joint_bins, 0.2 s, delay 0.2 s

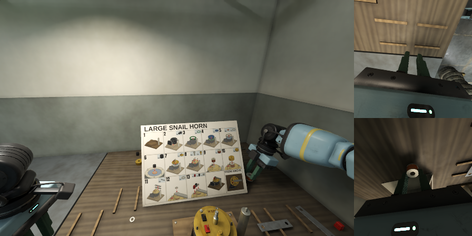R joints 127 33 -115 45 -54 79 90, 662 -329 42, -2 29 -96, -99 -11 -1, 28. L joints 135 71 -98 127 -81 93 -34, 397 318 102, 0 1 -100, -100 1 0, 20. Torso joints 377. Base. Camera 218 0 470, 94 0 -34, 0 -100 0

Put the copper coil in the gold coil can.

152 145 118 166 131 127 145 51 127 128 128 128 127 127 128 46 129 128 128 128
